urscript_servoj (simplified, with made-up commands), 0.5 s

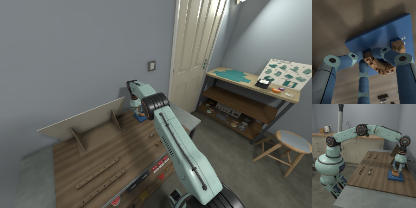R joints 12 54 43 2 77 133, 632 -140 54, -6 1 -100, -82 -57 4, 15, tips 0 -11 146, 21 12 147, -9 5 146. Torso joints 239. Base. Camera 41 154 650, 60 -51 -61, -64 -77 0
servoj([0.2123, 0.9459, 0.7494, 0.0324, 1.3421, 2.3224])
rq_move(229)
set_thumb([0.000, -0.011, 0.146])
set_index([0.021, 0.012, 0.147])
set_middle([-0.009, 0.005, 0.146])
set_torso([0.239])
set_base([0.000, 0.000, 0.0000])

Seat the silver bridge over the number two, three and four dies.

rq_move(183)
set_thumb([0.000, -0.027, 0.146])
set_index([0.024, 0.015, 0.146])
set_middle([-0.024, 0.014, 0.146])
